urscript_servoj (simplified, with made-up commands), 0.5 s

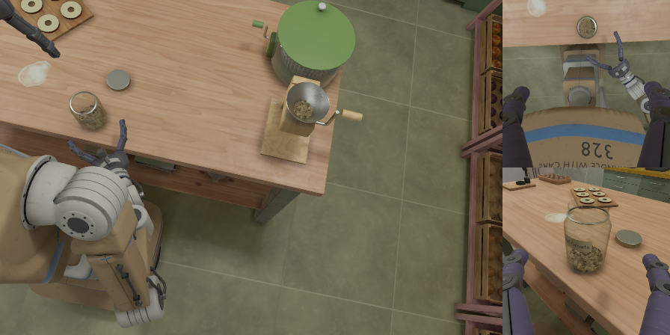R joints -37 19 -16 111 -16 4 89, 266 -114 102, 74 61 -27, 64 -77 0, 126, tips 0 -74 146, 0 74 147. L joints 161 -19 -124 78 -22 75 -53, 280 -49 497, 0 0 -100, 0 -100 0, 126, tips 0 75 146, 0 -74 147. Torso joints 724. Camera -63 -475 1175, 30 -7 -95, 19 -97 13
right: servoj([-0.6414, 0.3230, -0.2866, 1.9317, -0.2777, 0.0722, 1.5480])
right: rq_move(0)
right: set_thumb([0.000, -0.074, 0.146])
right: set_index([0.000, 0.074, 0.147])
left: servoj([2.8156, -0.3289, -2.1597, 1.3698, -0.3753, 1.3060, -0.9188])
left: rq_move(0)
left: set_thumb([0.000, 0.075, 0.146])
left: set_index([0.000, -0.074, 0.147])
set_torso([0.724])

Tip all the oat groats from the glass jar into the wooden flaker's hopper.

right: servoj([-0.4362, 0.2338, -0.3525, 1.5699, -0.3034, 0.3649, 1.4781])
right: rq_move(32)
right: set_thumb([0.000, -0.062, 0.149])
right: set_index([0.000, 0.058, 0.150])
